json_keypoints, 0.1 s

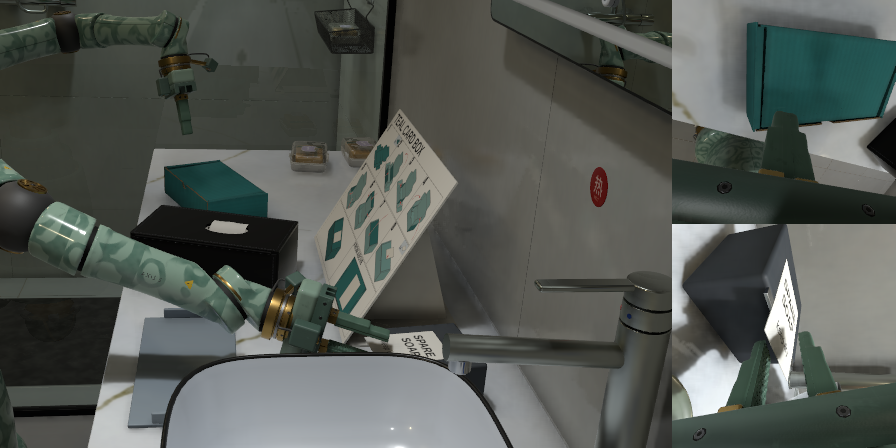R 652 -725 79, 86 -47 -22, 23 -3 97, 28. L 576 153 142, 10 -34 -93, 3 -94 35, 0. Base. Camera 213 -1659 658, 34 86 -37, 94 -35 5
{"right": {"points": [549.2, -669.2, 105.6, 646.4, -724.4, 55.9, 657.7, -725.7, 102.5]}, "left": {"points": [564.5, 194.3, 253.7, 576.3, 143.9, 145.0, 575.6, 162.6, 138.0]}, "base": [0.0, 0.0, 0.000]}

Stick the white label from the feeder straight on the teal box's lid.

{"right": {"points": [549.8, -669.2, 105.8, 650.3, -724.9, 69.7, 655.0, -725.5, 89.1]}, "left": {"points": [564.8, 194.5, 253.3, 576.6, 144.1, 144.6, 575.9, 162.8, 137.7]}, "base": [0.0, -0.1, 0.000]}
